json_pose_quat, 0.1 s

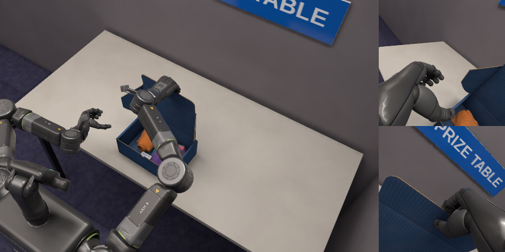R 683 4 1168, 48 0 -88, 88 1 48, 0, tips 16 37 124, 23 50 125, 4 50 124, -13 50 122, -27 53 109. L 485 194 1054, 75 -32 -57, -40 -92 0, 66, tips 15 -6 125, 21 -87 126, 4 -87 126, -13 -88 122, -27 -90 109. Base. Camera -141 -565 2297, 52 29 -81, 54 -84 4
{"right": {"position": [0.683, 0.004, 1.168], "rotation": [0.175, 0.682, 0.688, 0.174], "gripper": 0.000, "thumb": [0.016, 0.037, 0.124], "index": [0.023, 0.050, 0.125], "middle": [0.004, 0.050, 0.124], "ring": [-0.013, 0.050, 0.122], "little": [-0.027, 0.053, 0.109]}, "left": {"position": [0.485, 0.194, 1.054], "rotation": [0.094, 0.869, -0.179, 0.451], "gripper": 0.066, "thumb": [0.015, -0.006, 0.125], "index": [0.021, -0.087, 0.126], "middle": [0.004, -0.087, 0.126], "ring": [-0.013, -0.088, 0.122], "little": [-0.027, -0.090, 0.109]}, "base": [0.000, 0.000, 0.000]}

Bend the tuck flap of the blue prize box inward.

{"right": {"position": [0.674, 0.005, 1.167], "rotation": [0.206, 0.676, 0.678, 0.205], "thumb": [0.018, 0.060, 0.114], "index": [0.019, 0.038, 0.120], "middle": [0.004, 0.047, 0.122], "ring": [-0.012, 0.045, 0.120], "little": [-0.027, 0.052, 0.108]}, "left": {"gripper": 0.067, "middle": [0.004, -0.088, 0.126]}}
